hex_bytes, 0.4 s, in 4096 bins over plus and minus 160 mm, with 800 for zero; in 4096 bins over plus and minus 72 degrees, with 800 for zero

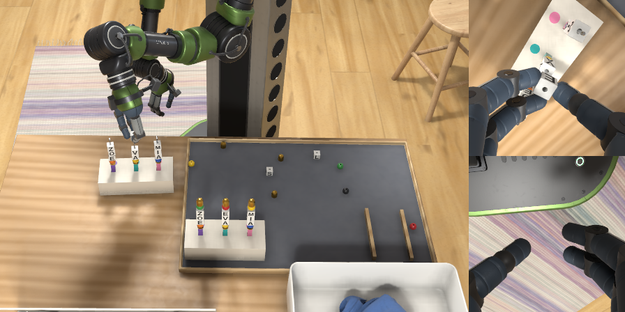R -208 1596 1721, 0 100 0, -62 0 -78, 27, tips 0 -23 145, 12 22 147, -12 22 147. L -211 1112 1109, 2 100 3, 53 1 -85, 6, tips 0 13 145, 12 -13 147, -12 -7 146. Base. Camera 2102, 2 73 68, 100 -2 0

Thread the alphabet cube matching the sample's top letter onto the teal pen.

800800800800800800C8B8008008008008008008008008007C68128AE800800800FFF800800800800800800800800800800800800
